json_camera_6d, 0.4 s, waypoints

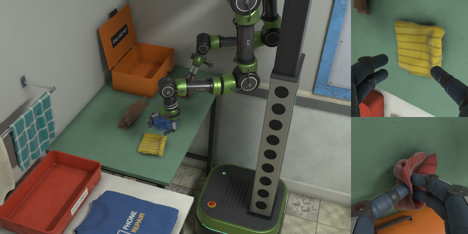R 87 -209 2450, -34 86 38, -29 29 -91, 0, tips 0 -7 142, 12 9 144, -12 10 144. L -75 52 2054, -44 61 66, 83 55 4, 59, tips 0 38 145, 12 -37 147, -12 -38 147. Base. Camera 1401, 1 -80 -60
{"right": {"position": [0.087, -0.209, 2.450], "rotation": [0.894, 0.422, -0.150, -0.289, 0.287, -0.913], "gripper": 0.000, "thumb": [0.000, -0.007, 0.142], "index": [0.012, 0.009, 0.144], "middle": [-0.012, 0.010, 0.144]}, "left": {"position": [-0.075, 0.052, 2.054], "rotation": [0.340, -0.569, 0.749, 0.833, 0.551, 0.040], "gripper": 0.059, "thumb": [0.000, 0.038, 0.145], "index": [0.012, -0.037, 0.147], "middle": [-0.012, -0.038, 0.147]}, "base": [0.000, 0.000, 0.000]}

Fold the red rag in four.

{"right": {"position": [0.107, -0.204, 2.483], "rotation": [0.898, 0.400, -0.182, -0.281, 0.204, -0.938], "gripper": 0.000, "thumb": [0.000, 0.004, 0.136], "index": [0.012, -0.001, 0.140], "middle": [-0.012, -0.002, 0.139]}, "left": {"position": [-0.076, 0.052, 2.054], "rotation": [0.340, -0.569, 0.749, 0.833, 0.551, 0.040], "gripper": 0.059, "thumb": [0.000, 0.039, 0.145], "index": [0.012, -0.038, 0.147], "middle": [-0.012, -0.038, 0.147]}, "base": [0.000, 0.000, 0.000]}
